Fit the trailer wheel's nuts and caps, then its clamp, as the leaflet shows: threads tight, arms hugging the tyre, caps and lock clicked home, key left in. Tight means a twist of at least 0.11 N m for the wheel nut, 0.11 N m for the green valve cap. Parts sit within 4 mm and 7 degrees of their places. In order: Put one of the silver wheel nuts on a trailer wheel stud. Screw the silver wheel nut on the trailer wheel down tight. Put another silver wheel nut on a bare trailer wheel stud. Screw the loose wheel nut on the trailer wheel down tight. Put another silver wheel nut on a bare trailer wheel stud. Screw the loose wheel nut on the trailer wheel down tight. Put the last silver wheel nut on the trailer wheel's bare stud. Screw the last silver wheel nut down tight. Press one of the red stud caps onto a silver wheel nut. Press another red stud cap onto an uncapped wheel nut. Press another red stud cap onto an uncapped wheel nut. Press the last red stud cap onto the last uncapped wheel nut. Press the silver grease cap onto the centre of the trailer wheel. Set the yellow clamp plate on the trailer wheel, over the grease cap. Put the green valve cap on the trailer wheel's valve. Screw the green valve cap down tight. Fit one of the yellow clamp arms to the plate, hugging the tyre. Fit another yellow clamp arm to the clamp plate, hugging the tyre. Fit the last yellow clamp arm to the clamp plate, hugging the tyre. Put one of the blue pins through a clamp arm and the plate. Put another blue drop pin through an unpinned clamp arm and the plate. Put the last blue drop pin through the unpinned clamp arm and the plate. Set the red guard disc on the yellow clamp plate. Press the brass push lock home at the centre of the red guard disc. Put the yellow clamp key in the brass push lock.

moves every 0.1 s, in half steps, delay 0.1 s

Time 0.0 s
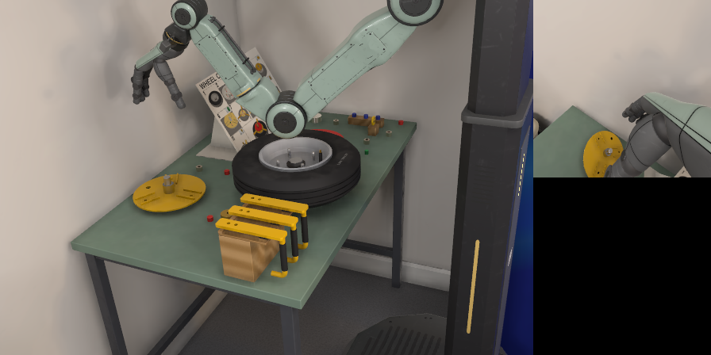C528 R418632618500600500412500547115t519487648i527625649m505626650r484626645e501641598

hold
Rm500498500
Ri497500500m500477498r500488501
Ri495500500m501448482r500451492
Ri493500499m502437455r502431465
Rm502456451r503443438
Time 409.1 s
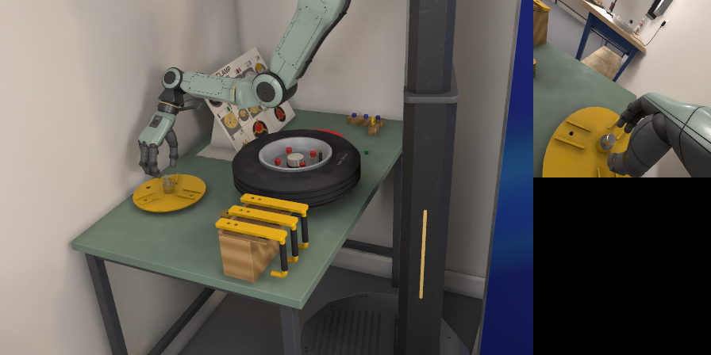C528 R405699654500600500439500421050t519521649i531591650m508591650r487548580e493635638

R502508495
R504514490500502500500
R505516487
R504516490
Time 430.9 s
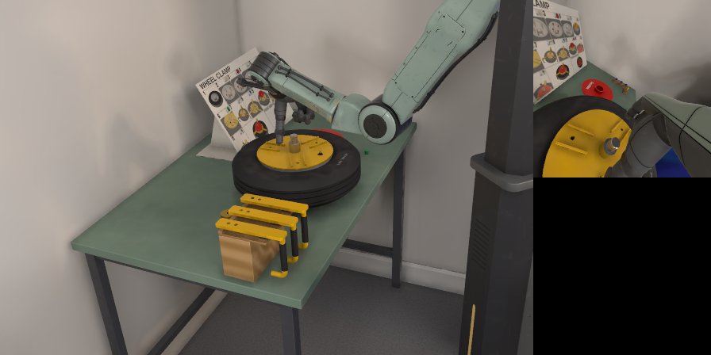C528 R505673648501600504562496578082t519487647i519625648m508553591r487548579e556636569

R512490508500496500500t500509501i500489502m500500499
R529476522498492501500t500512501i500485502
R550478540496486502500t500511501i500486501
R571490554496482502500i500490500
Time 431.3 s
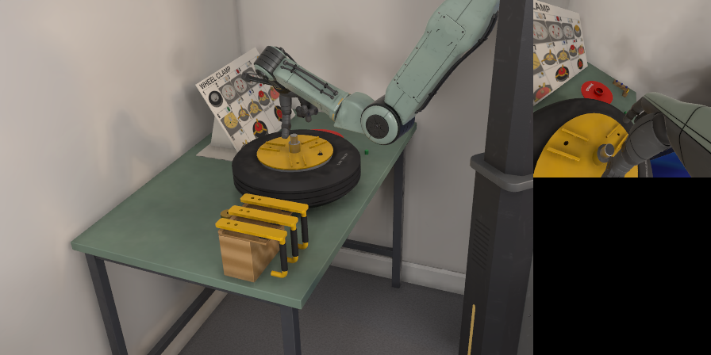C528 R509670651501600503558497581067t519496649i519611650m508553590r487548579e558636570

R583500562496480502500t500504499i500490500
R585500566499480503500t500503498i500490499
R585500566498480501500t500507499i500490500
R584500564500480500500t500509500i500490500
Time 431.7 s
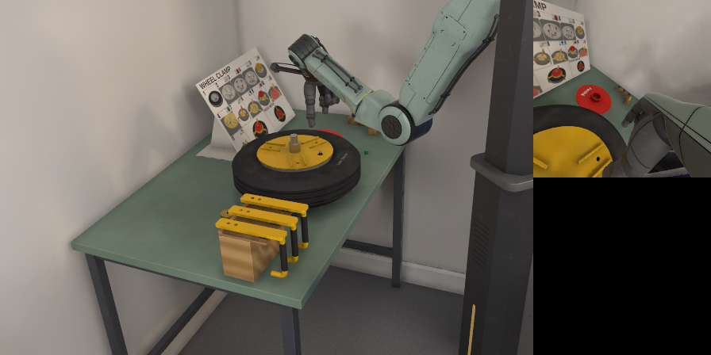C528 R529669667499600500543501590050t520505649i519597650m508553590r487548579e570640574

R583506562502480499500t500510500i500489500
R581514563502480499500t500510500i501489500
R579528562500480500500t500510500i501489500
R575542559500480500500t500511500i500495500
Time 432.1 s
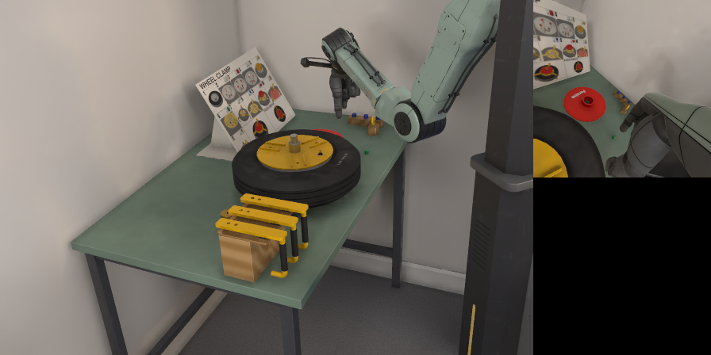C528 R545671679499600500530501595033t520516649i520585650m508552590r487548579e577640576

R569556555502480499500t500511500i500495500
R562568549503482501500t500511500
R554580540503482501500t500500499i500498500
R545588533502480499500t501510498i502488497m500500498r500500499
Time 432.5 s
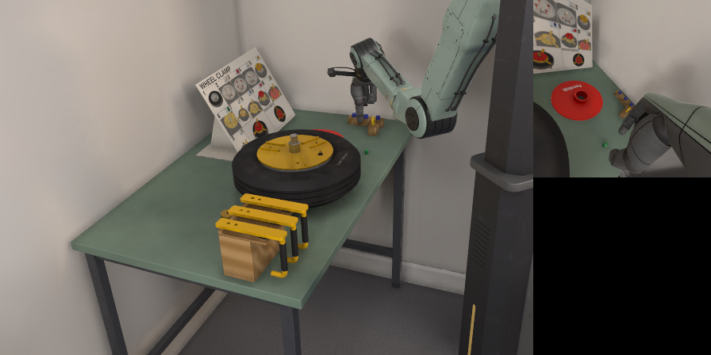C528 R561687692499600499514501599017t519529649i520578650m508552590r487548579e586640580

R533590525502480499500t500502500i500499500m499500500r500500501
R521588519503482501500t500503501i500503501m500500501r500500501
R513578510503486501500t499500500i500503500m500500501
R506564504502488499500t500502500i500502500
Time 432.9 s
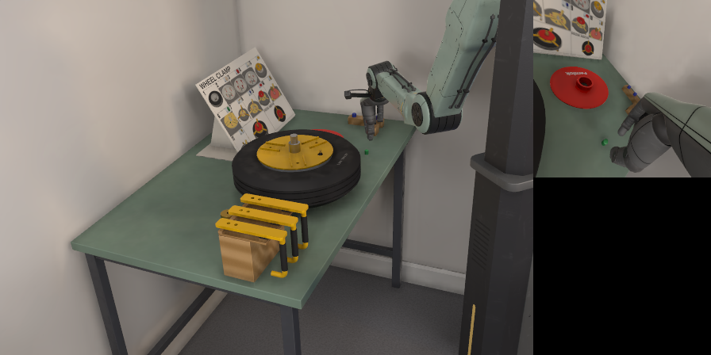C528 R566704696500600499501501600013t520532649i521577650m508553590r487548580e589639583

R502542499502492499500i499502500
hold
R497502499
hold
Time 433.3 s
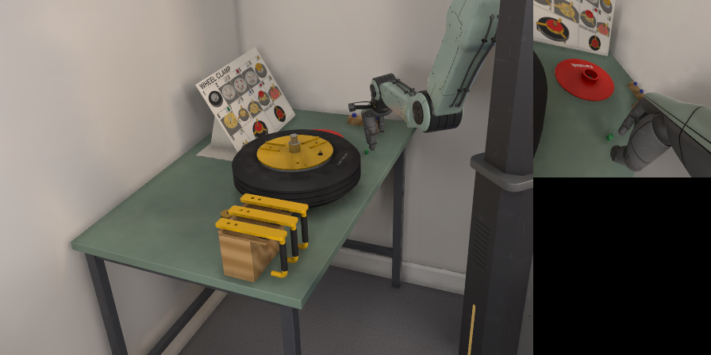C528 R567711697500600500497500600012t520534649i521578650m508553590r487548580e590639584

hold
hold
R494508507
R489516511
R488518514
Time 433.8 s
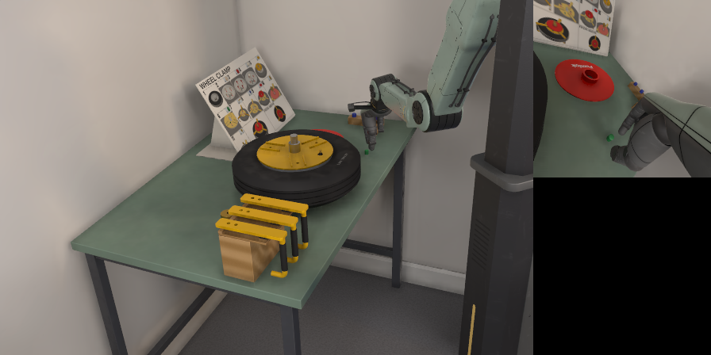C528 R566712698500600500497500600012t520534649i520578650m508553590r487548580e589638586

R488518514503500501500
R492518508
R498520501500500500500t500501500i500499500
R502516499t500504500i501496500
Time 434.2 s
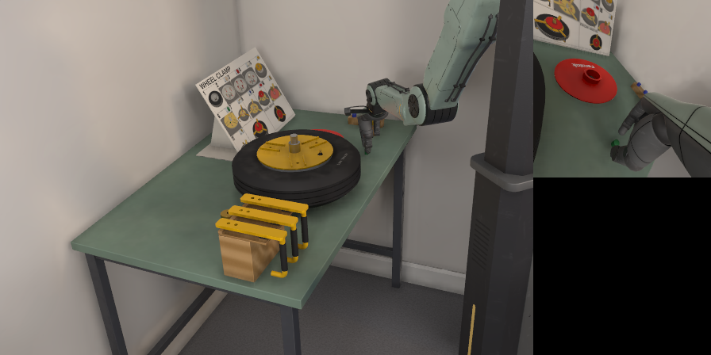C528 R564717700500600500497500600012t520534649i520578650m508553590r487548580e588636589

R500510500t500504500
R500506500t499504500i500496500
Rt500504500i500496500
Rt500504500
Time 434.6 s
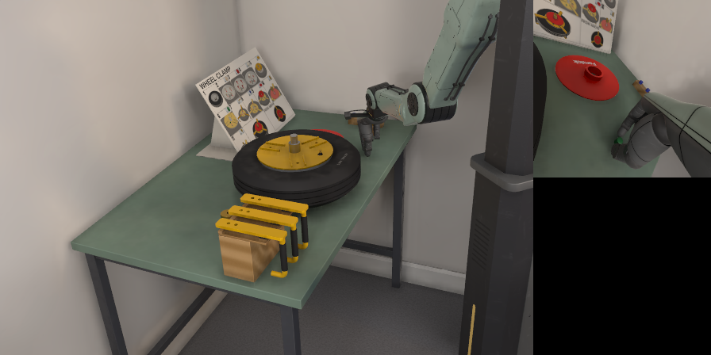C528 R564718700500600500497500600006t520538649i521574650m508552590r487548580e588635589

Rt500504500i500496500
Rt500504500i501496500
Rt500501500i500499500
Rt501505498i501496498m500500498r500500498
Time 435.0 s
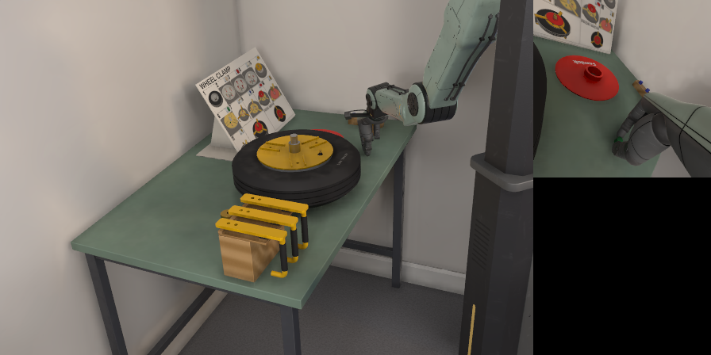C528 R564718700500600500497500600001t520542649i521571650m508552590r487548580e588636589

Rt501508497i501492497m500499496r500500496
Rt501510497i502490497
R500500500m500500496r500500496
R500498500t501510497i502490497m500500496r500500497
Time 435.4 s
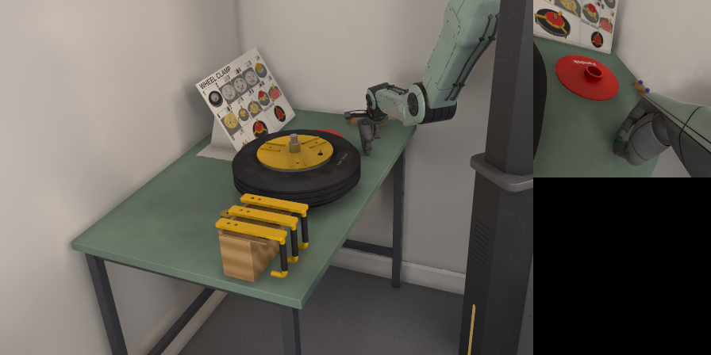C528 R564718700500600500497500600000t520543648i522570650m508552586r487548576e588636589

Rm500500496r500500497
Rm500500496r500501497
hold
Rm500500496r500501497
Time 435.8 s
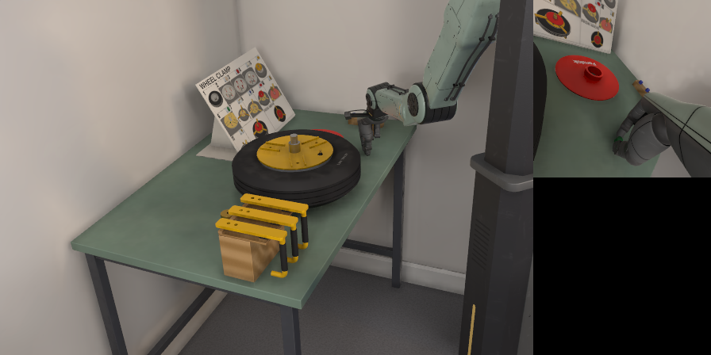C528 R564718700500600500497500600000t520543648i522570650m508552581r487549572e588636589

hold
Rm500501497r500501497
hold
R500494500
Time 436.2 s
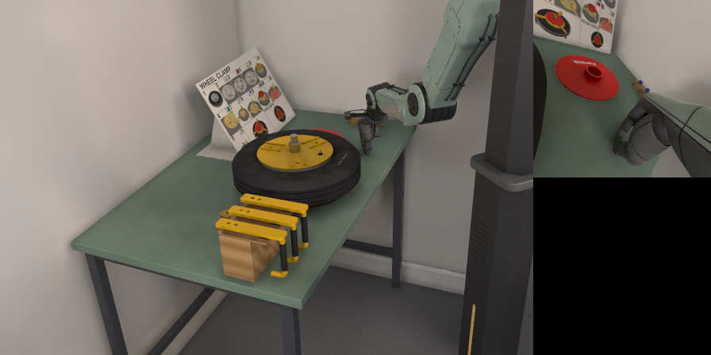C528 R564718700500600500497500600000t520543648i522570650m508553577r487550569e588636589

R500488500m500501499r500501499
R500478500
R500468500
R498454496500496500500
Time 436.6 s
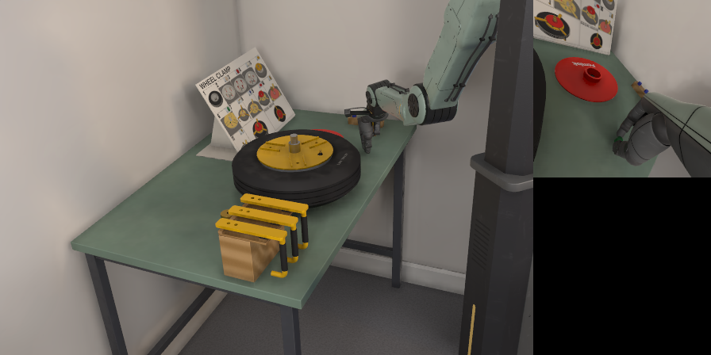C528 R564715700500600500497500600000t520543648i522570650m508554576r487551568e588636588

R494438492500494500500
R488418481500492500500
R480408469498488501500
R470412456497488499500
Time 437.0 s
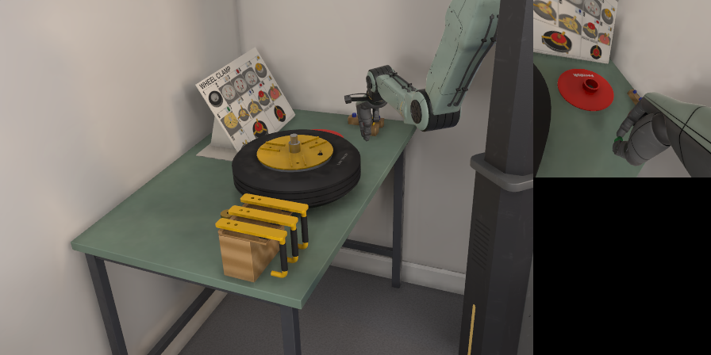C528 R562699697500600501492499600000t520543648i522570650m508554576r487551567e589640582

R461420445497488499500t503510497
R455430435497488499500
R451444425498488501500
R445462417498488501500
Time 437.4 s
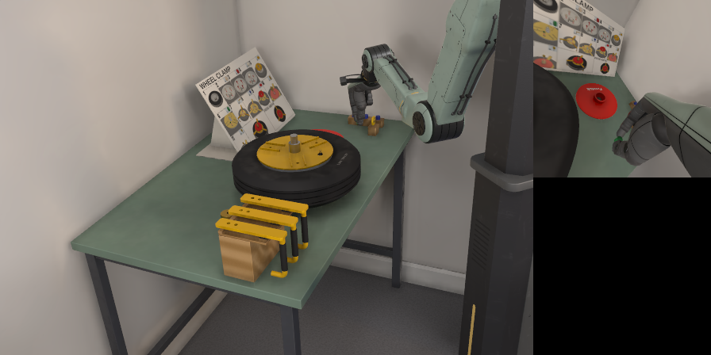C528 R555684686500600501484499599000t520543648i522570650m508554576r487551567e588643575

R442476414497488499500
R439488413497488499500
R438496411498488501500
R439502409496488502500
